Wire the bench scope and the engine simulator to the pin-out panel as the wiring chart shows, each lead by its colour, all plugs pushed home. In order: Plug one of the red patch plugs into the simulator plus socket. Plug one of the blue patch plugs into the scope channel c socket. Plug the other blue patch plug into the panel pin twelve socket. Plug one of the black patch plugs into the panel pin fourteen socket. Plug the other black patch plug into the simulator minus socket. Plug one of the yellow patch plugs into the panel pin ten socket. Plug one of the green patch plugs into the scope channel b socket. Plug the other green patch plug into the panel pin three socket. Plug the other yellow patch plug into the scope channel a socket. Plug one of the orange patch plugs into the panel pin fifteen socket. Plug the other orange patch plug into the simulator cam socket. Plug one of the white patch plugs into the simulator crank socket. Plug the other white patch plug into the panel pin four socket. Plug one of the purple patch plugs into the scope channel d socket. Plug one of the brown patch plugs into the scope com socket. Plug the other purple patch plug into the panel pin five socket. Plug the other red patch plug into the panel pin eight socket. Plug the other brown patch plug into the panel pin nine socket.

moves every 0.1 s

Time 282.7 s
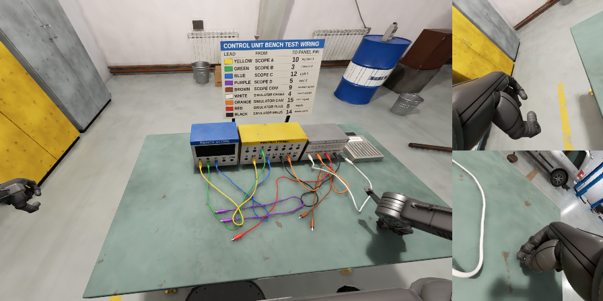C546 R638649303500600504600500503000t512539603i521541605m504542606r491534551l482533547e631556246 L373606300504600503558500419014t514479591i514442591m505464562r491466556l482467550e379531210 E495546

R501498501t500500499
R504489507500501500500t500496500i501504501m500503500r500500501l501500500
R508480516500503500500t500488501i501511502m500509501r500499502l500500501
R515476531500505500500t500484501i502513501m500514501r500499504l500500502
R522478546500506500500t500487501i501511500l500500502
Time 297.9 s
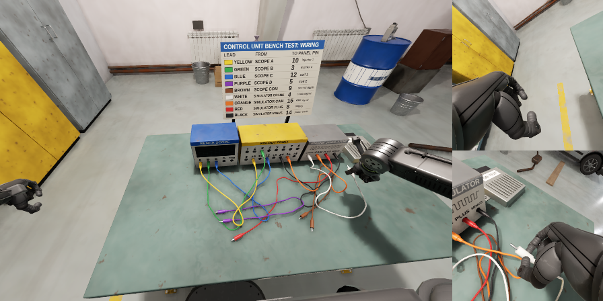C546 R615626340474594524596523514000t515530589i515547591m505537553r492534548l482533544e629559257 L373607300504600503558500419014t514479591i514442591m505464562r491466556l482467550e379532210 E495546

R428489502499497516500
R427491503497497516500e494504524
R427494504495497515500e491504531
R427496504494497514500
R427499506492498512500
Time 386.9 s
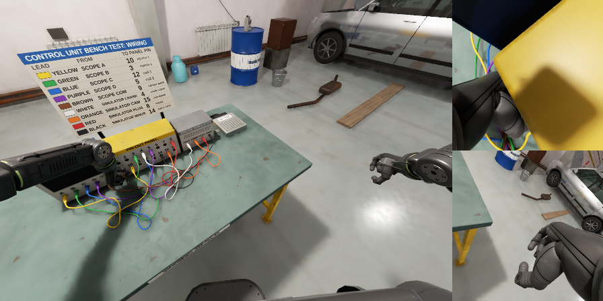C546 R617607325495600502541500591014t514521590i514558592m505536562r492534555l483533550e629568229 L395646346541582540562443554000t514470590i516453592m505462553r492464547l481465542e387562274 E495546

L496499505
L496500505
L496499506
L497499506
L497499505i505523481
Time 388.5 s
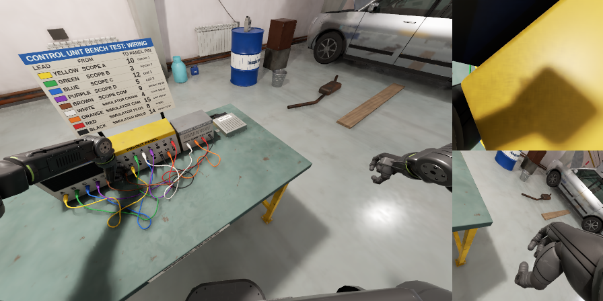C546 R616607325495600502541500591014t514521590i514558592m505536562r492534555l483533550e629568230 L392646351541582540562443554000t512470589i516453592m505462553r492464547l481465542e390564278 E495546

L498498504
L497498504
L497499505
L498499505
hold
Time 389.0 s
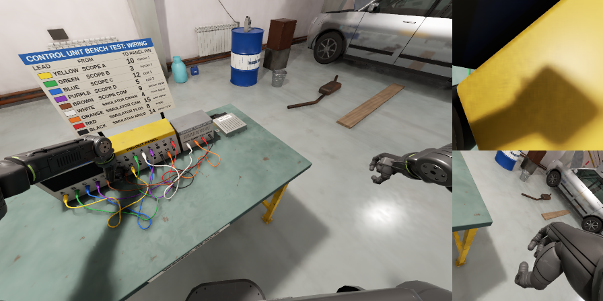C545 R616607325495600502541500591014t514521590i514558592m505536562r492534555l483533550e629568230 L392646352541582540562443554000t510470589i516453592m505462553r492464547l481465542e390565279 E495546

hold
L500499501t505488494i503513492
L500499499t501500500i500501500
L500499498t500501500i500499500
L500499498t500502500
L499495495t500502499i500499499
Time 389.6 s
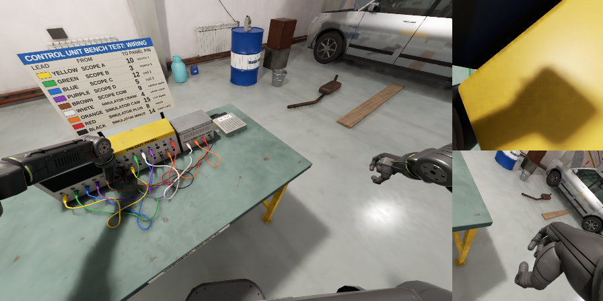C546 R617607325495600502541500591014t514521590i514558592m505536562r492534555l483533550e629568229 L392646350541582540562443554003t510472590i515451593m505462553r492464547l481465542e389564277 E495546

L498489490500501500500t500502499i500498499
L499481481501506499500t501507501i499492499m500501503r500500502l500501503
L503474472501512499500t503504501i500493499m500501506r500501503e479483471
L511466461502518498500i499496499m500501506r500502506l501501505e474479460
L518462453502522497500m500500505l501501502
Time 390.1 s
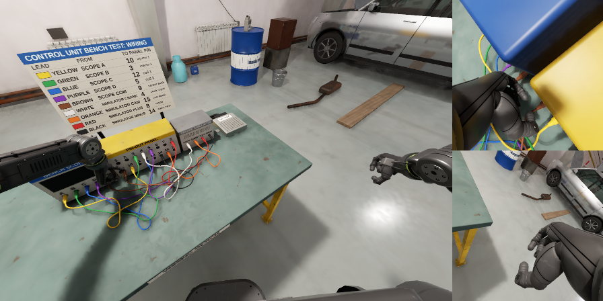C546 R617607325495600502541500591014t514521590i514558592m505536562r492534555l483533550e629568229 L393637342546581537568442545011t513477590i515443591m505464558r492465550l482466546e382558267 E495546

L521465455502521497500t502500500i500501500m500500504r500500503l500500501
L518472463501518497500r500500502l500500501
L512483477500512498500
Lr500500502
Ll500500501
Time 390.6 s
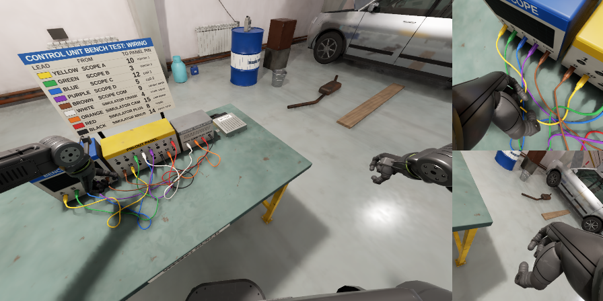C546 R617607325495600502541500591014t514521590i514558592m505536562r492534555l483533550e629568230 L400626328555579526574439527011t515477590i515444591m505464562r492466554l482467548e376555252 E495546

Ll500500501
Ll500500501
Ll500500501
Ll501501501
L505493501500501500500t500501500i500498500
L513482504500503501500
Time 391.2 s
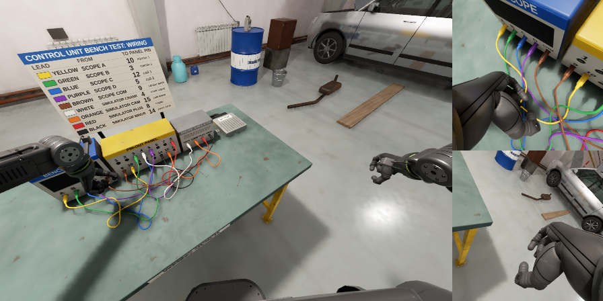C546 R617607325495600502541500591014t514521590i514558592m505536562r492534555l483533550e630568230 L401625328556579526574439527011t515477590i515444591m505464562r492466555l482467550e376555252 E495546

L528473511500506502500
L545471520500509502500e514483533
L557474528501510502500e522478546
L563479534501511503500e531473554
L565485536501510503500e538476556
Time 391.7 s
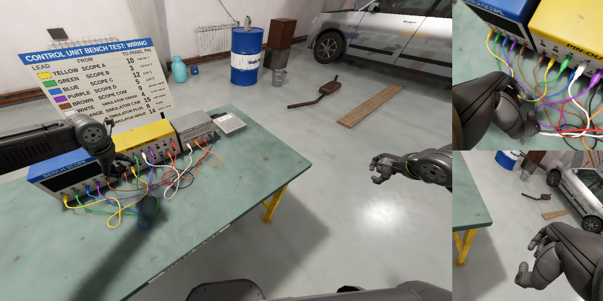C546 R617607325496600502541500591014t514521590i514558592m505536562r492534555l483533550e629568230 L420615337556581519579441517012t515478590i515442591m505464562r492466555l482468550e383547267 E495546

L565490536501510503500e543481554
L565494536501510502500
L565498537501511502500e554491550
L565504538501511502500e559497547
L563510539502510502500e563505544
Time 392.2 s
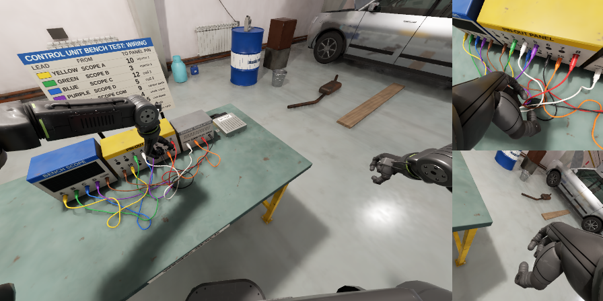C546 R617607325496600502541500591014t514521590i514558592m505536562r492534555l483533550e629568229 L449613354555583510583445503013t515478590i515442591m505464562r492466555l482468550e404541290 E495546

L554517534502509502500e557514535
L539523527502508502500
L522522517502506501500
L509514508
hold
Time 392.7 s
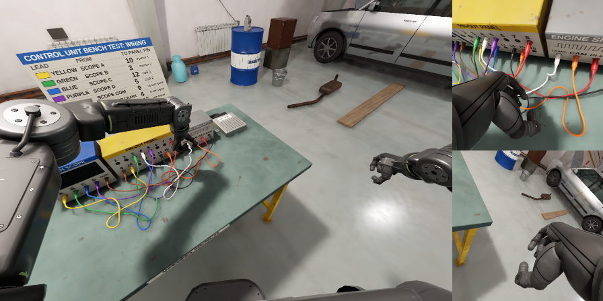C546 R616607325495600502541500591014t514521590i514558592m505536562r492534555l483533550e629568229 L465621365553584505585447493013t515478590i515442591m505464562r492466555l482468550e422547301 E495546

hold
L498500498501500500500
hold
hold
hold
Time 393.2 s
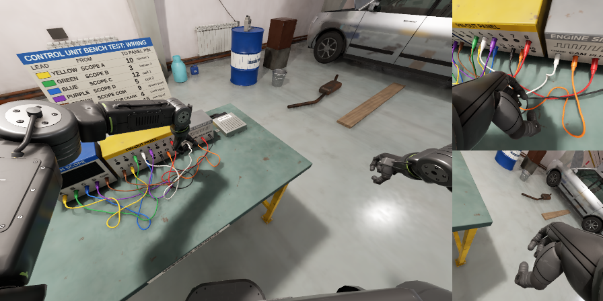C546 R616607325495600502541500591014t514521590i514558592m505536562r492534555l483533550e629568229 L465621366553584506585447493013t515478590i515442591m505464562r492466555l482468550e422548301 E495546

L492493491500497503500
L483487482500493505500
L470485471500490508500
L458488464500488510500
L451493461500487511500e469479479
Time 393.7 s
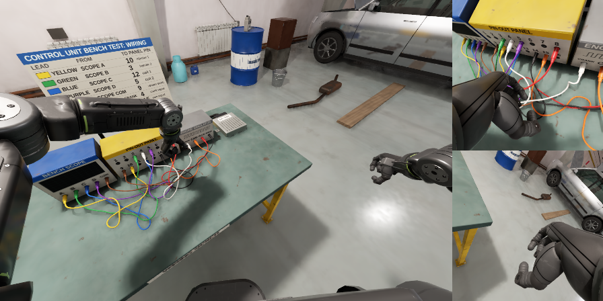C546 R616607325495600502541500591014t514521590i514558592m505536562r492534555l483533550e629568229 L454617356543589512590456503013t515478590i515442591m505464562r492466555l482468550e414542296 E495546

L447497461499487511500
L446501463498487511500
L447505465497487511500
L455510472497489510500
L465514481498491509500e491500493
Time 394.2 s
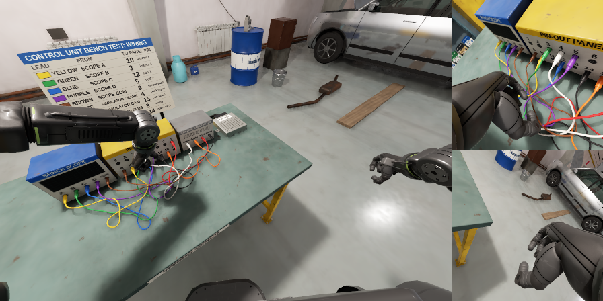C546 R617607325495600502541500591014t514521590i514558592m505536562r492534555l483533550e629568229 L432619341526595517593470521013t515478590i515442591m505464562r492466555l482468550e401537287 E495546

L479511490498494506500e498501499
L491505495499497503500
hold
hold
hold
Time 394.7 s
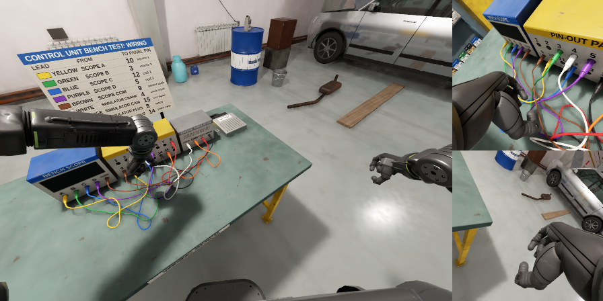C546 R616607325495600502541500591014t514521590i514558592m505536562r492534555l483533550e629568229 L428621340522596517593474525013t515478590i515442591m505464562r492466555l482468550e401537286 E495546

L487493503505498498500
L473486505511497496500
L455481501517495495500
L443481493519495495500
L437483485520494496500
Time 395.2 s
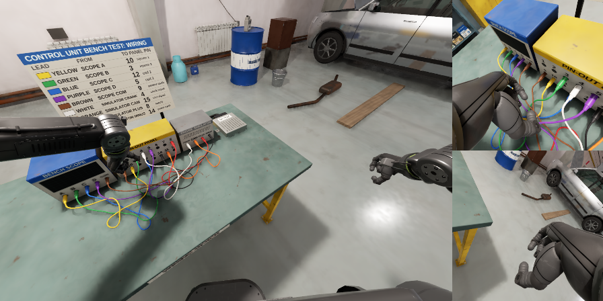C546 R616607325495600502541500591014t514521590i514558592m505536562r492534555l483533550e629568229 L413615340526589537590464524013t515478590i515442591m505464562r492466555l483468550e389537274 E495546

L436487478518494498500e454526429
L438490473516494500500e462535429
L438493469513493502500e470539428
L439495466510493503500
L440496463506492504500
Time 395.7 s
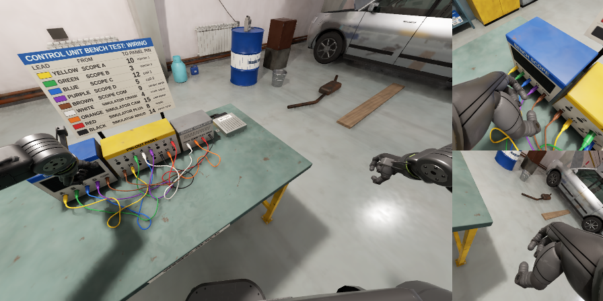C546 R617607325495600502541500591014t514521590i514558592m505536562r492534555l483533550e630568230 L385611328521579557588459524013t515478590i515442591m505464562r492466555l482468550e374551242 E495546

L441498461501492505500
L443500460497492505500
L445502459493493504500
L447504457490493503500
Re500500501 L450506454486493501500e503503475
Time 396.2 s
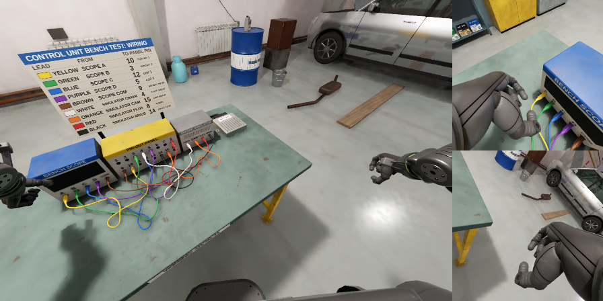C546 R617607325495600502541500591014t514521590i514558592m505536562r492534555l483533550e630568230 L360611310510584553587467536013t515478590i515442591m505464562r492466555l483468550e373560222 E495546

Re500500501 L454509451483493499500e502491481
Re500500501 L461514448481493497500e501481486
Re500500501 L471518447480494495500e501478490
Re500500500 L487520455481495494500e501479497
L501519466485496494500e501482502
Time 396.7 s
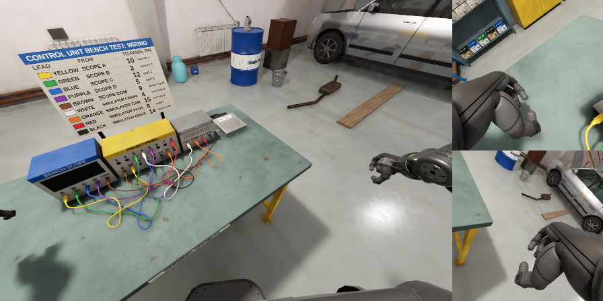C546 R617607325496600502541500591014t514521590i514558592m505536562r492534555l483533550e630568230 L347619288513595529581473552013t515478590i515442591m505464562r492466555l482468550e374554215 E495546

L506514480490497496500e500488504
hold
hold
hold
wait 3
L502500500
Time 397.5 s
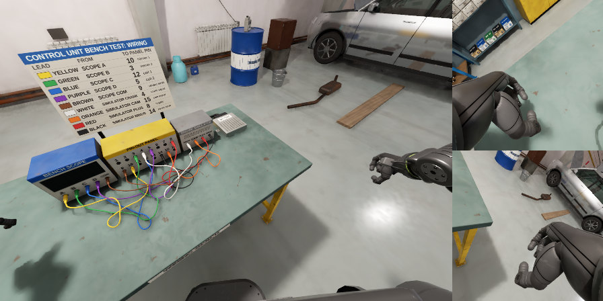C546 R617607325495600502541500591014t514521590i514558592m505536562r492534555l483533550e630568230 L349621284515596523579475556013t515478590i515442591m505464562r492466555l482468550e374551216 E495546

hold
hold
hold
L504493499499512501500
L509487499498524503500e503486492
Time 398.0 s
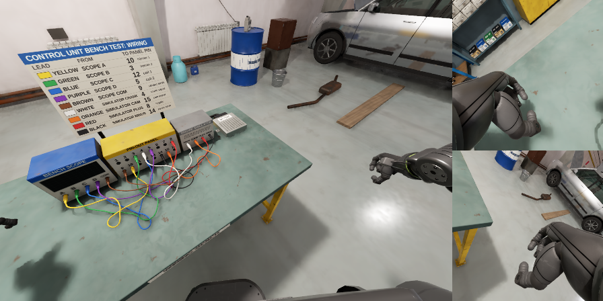C546 R617607325496600502541500591014t514521590i514558592m505536562r492534555l483533550e630568230 L349621284515596522581475553013t515478590i515442591m505464562r492466555l482468550e374550215 E495546

L516481503497536505500e505475490
L523480508496542506500e505471493
L527481514497546507500e505476494
L528483518498547508500e505481495
L528485520500548508500e504489492
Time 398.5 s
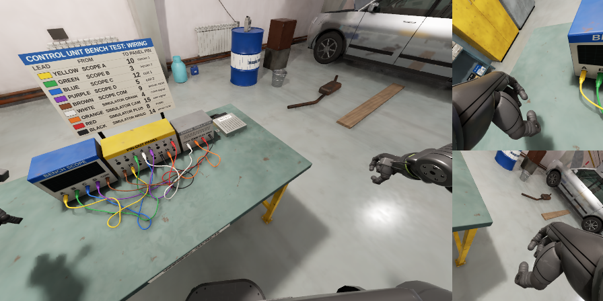C546 R617607325496600502541500591014t514521590i514558592m505536562r492534555l483533550e629568230 L359613288515599507599486495013t515478590i515442591m505464562r492466555l482468550e376541212 E495546

L528486520501548507500e504492492
L528487521502547507500
L527489520503546507500
L523491518504541506500
L517493514504533504500
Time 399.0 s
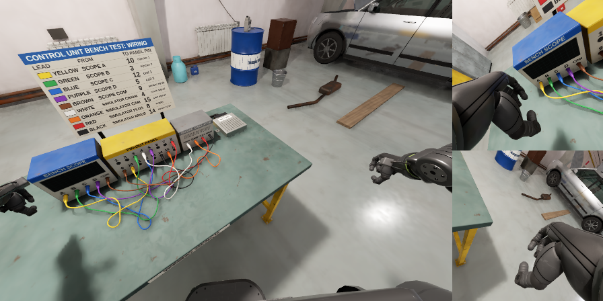C546 R617607325495600502541500591014t514521590i514558592m505536562r492534555l483533550e630568230 L370608298505600501572497431013t515478590i515442591m505464562r492466555l482468550e378537210 E495546

L511496509503521502500
hold
hold
hold
hold
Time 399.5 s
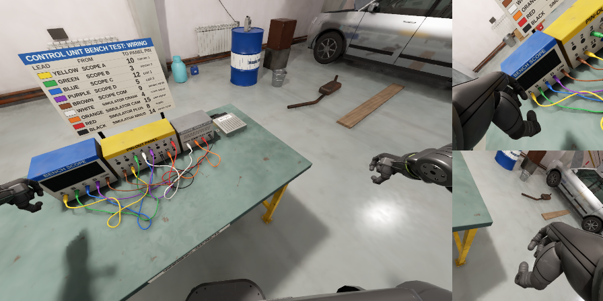C546 R617607325495600502541500591014t514521590i514558592m505536562r492534555l483533550e630568230 L373607300504600503558500419013t515478590i515442591m505464562r492466555l482468550e378537209 E495546

hold
hold
hold
hold
hold
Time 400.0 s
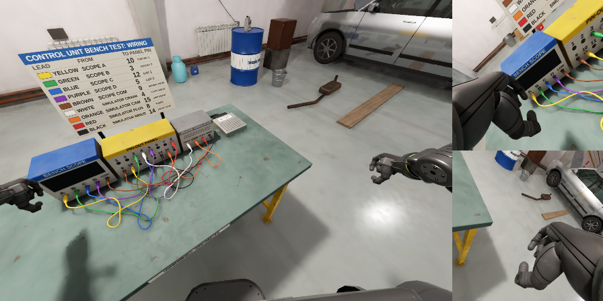C546 R617607325495600502541500591014t514521590i514558592m505536562r492534555l483533550e630568230 L373607300504600503559500419013t515478590i515442591m505464562r492466555l483468550e378537209 E495546

hold
hold
hold
hold
hold
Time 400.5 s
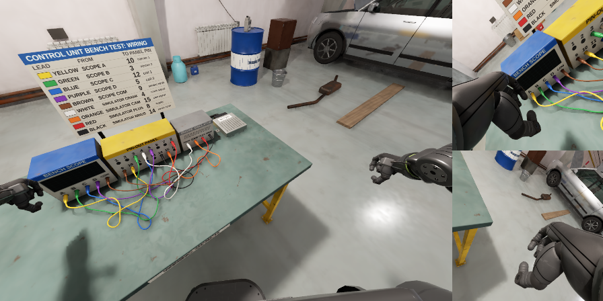C546 R617607325495600502541500591014t514521590i514558592m505536562r492534555l483533550e630568230 L373607300504600503559500419013t515478590i515442591m505464562r492466555l483468550e378537209 E495546

done
